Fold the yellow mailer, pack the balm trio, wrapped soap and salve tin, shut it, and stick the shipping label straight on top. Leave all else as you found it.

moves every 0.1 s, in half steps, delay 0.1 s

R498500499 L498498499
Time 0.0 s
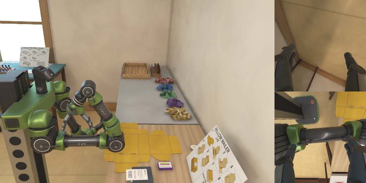C523 R425655485500600500599500514126t500425646i512574647m488574647e474679491 L444806694528588539406533493126t500575645i512426647m488426647e386759611

L481490498
L453476497
L426462497
L412454497
L427462495
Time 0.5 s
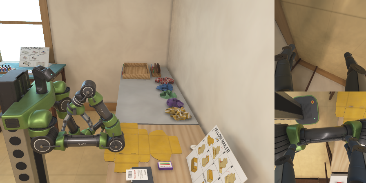C523 R425656485500600500599500514126t500425646i512574647m488574647e474679491 L436802694528588538406533493126t500575645i512426647m488426647e383761609

L455478496
hold
hold
hold
hold
hold
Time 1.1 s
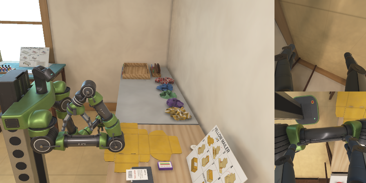C523 R425656485500600500599500514126t500425646i512574647m488574647e474679491 L429799694528588538406533493126t500575645i512426647m488426647e379762606

hold
L498496499
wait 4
R497496496 L498496499
R497488496e501492498 L498488499e500490500
R497478496e501480498 L498476499e500478500
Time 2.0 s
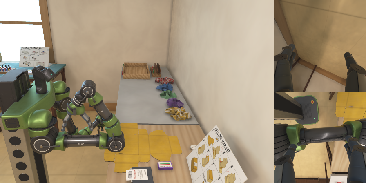C523 R425655485500600500599500514126t500425646i512574647m488574647e474679491 L428798694528588538406533493126t500575645i512426647m488426647e379762606

R498466499e500468500 L500464500e500464500
R498454499e500458500 L500452500e502454501
R498442499e500446500 L500442500e502448501
R498434499e500438500 L498434499e501446503
R496438498e500440500 L498438499e502446501
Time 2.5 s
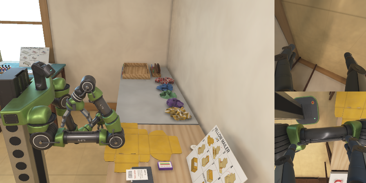C523 R425648485500600500599500514126t500425646i512574647m488574647e474671491 L428791694528588539406533493126t500575645i512426647m488426647e379755606

R496444498e500446500 L498442499e502446501
R497446496e500450500 L498444499e500446500
R499446497e500448500 L498444499e500446500
R499444497e500448500 L498444499e500446500
R498446499e500450500 L499446497e500446500
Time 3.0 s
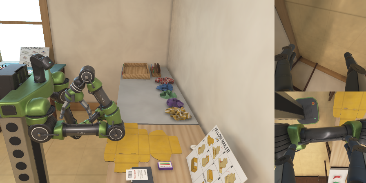C523 R425635485500600500599500514126t500425646i512574647m488574647e474659491 L428778694528588538406533493126t500575645i512426647m488426647e379743606

R496446498e500448500 L499444497e500446500
R496446498e500448500 L499444497e502446501
R496446498e500450500 L500444500e502446501
R498446499e500448500 L500444500e502446501
R498446499e500448500 L500444500e502446501
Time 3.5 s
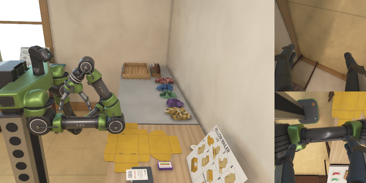C523 R425624485500600500599500514126t500425646i512574647m488574647e474647491 L428767694528588538406533493126t500575645i512426647m488426647e379732606

R499446497e500448500 L498444499e500446500
R497446496e500450500 L498446499e500446500
R497446496e500448500 L498446499e500446500
R496446498e500450500 L498446499e500446500
R498446499e500450500 L498444499e500446500
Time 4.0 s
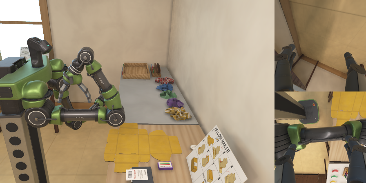C523 R425613485500600500599500514126t500425646i512574647m488574647e474636491 L428756694528588539406533493126t500575645i512426647m488426647e379721606

R498446499e500450500 L498444499e500446500
R498448499e500452500 L498446499e500446500
R497454496e498458499 L498454499e500446500
R497466496e498468499 L498464499e499452497
R497478496 L499476497e499468497
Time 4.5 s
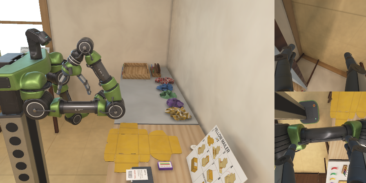C523 R425602485500600500599500514126t500425646i512574647m488574647e474625491 L428745694528588539406533493126t500575645i512426647m488426647e379709606

hold
hold
hold
hold
R496494498 L498492499
R496484498e500488500 L498484499e502486501
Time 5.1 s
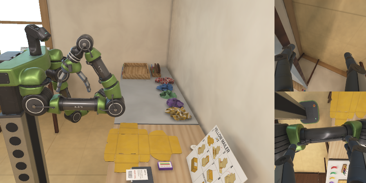C523 R425599485500600500599500514126t500425646i512574647m488574647e474623491 L429742694528588538406533493126t500575645i512426647m488426647e379706606

R498472499e500476500 L498472499e502472501
R498460499e500464500 L498460499e500458500
R496450498e500454500 L498448499e502450501
R496440498e500442500 L498438499e502446501
R497432496e500434500 L498430499e503444504
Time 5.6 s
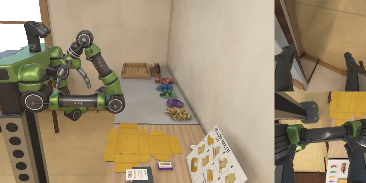C523 R425593485500600500599500514126t500425646i512574647m488574647e474617491 L428736694528588538406533493126t500575645i512426647m488426647e379700606

R497436496e500440500 L498434499e503444504
R497442496e500444500 L498440499e502446501
R498446499e500448500 L498444499e502446501
R498448499e500450500 L498446499e500446500
R498446499e500450500 L499446497e500446500
